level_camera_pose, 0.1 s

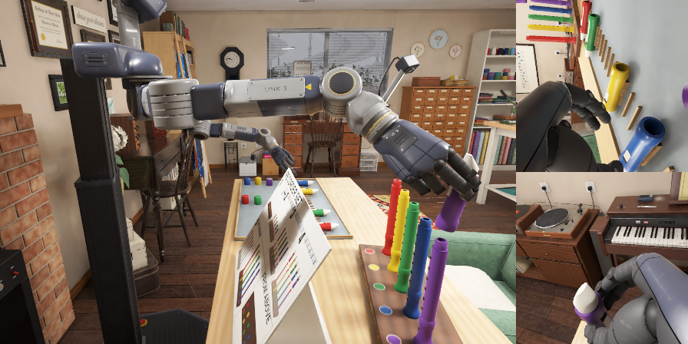R 311 161 459, 73 68 8, 6 5 -100, 21, tips 15 28 124, 23 64 125, 6 64 125, -10 42 56, -22 42 51. L 155 422 1388, 70 72 -4, -2 7 100, 44, tips 15 -17 124, 24 -76 125, 6 -76 125, -10 -40 66, -22 -39 60. Base. Camera 496, 0 29 96, 100 1 0
R578540365573568508506505400021t500500500i500500500m500500500r500500500l500500500 L539606597570572496498507600044t500500500i500500500m500500500r500500500l500500500 B500500500

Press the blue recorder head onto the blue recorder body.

R578542364573568507506505400007t502522493i498488496m499489496l501500500 L539607598570572496499507600044
